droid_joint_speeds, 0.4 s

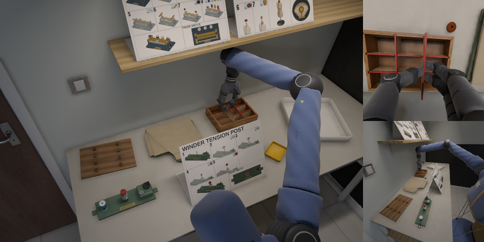R joints 122 38 -136 68 -79 37 23, 887 -503 108, -8 6 -99, 1 100 6, 0, tips 0 -10 176, 15 10 178, -15 10 177. Torso joints 502. Base. Camera -87 212 1184, 64 -28 -71, -40 -92 0

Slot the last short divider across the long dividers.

[0.01, 0.09, 0.06, 0.12, 0.09, -0.12, 0.10, 1.00, 0.000, 0.000, 0.000, 0.000, 0.000, 0.000, 0.000, 0.000, 0.000, 0.000, 0.000, 0.000, 0.000]
